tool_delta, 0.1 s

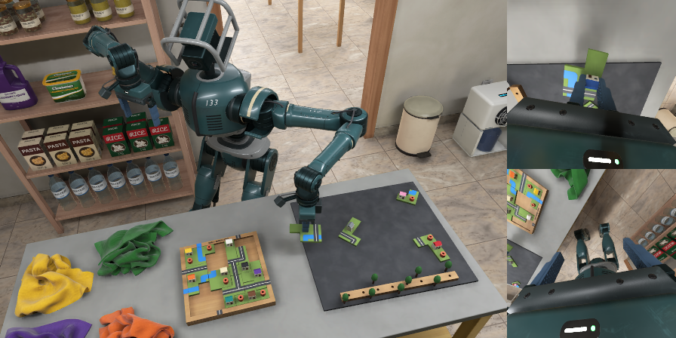R -406 685 987, 0 100 0, -87 0 49, 110. L 93 988 767, -2 100 0, 8 0 100, 21. Base. Camera 1090, -5 69 72, 100 8 0

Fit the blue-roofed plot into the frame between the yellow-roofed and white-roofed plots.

R500500500 L532491501500501519479
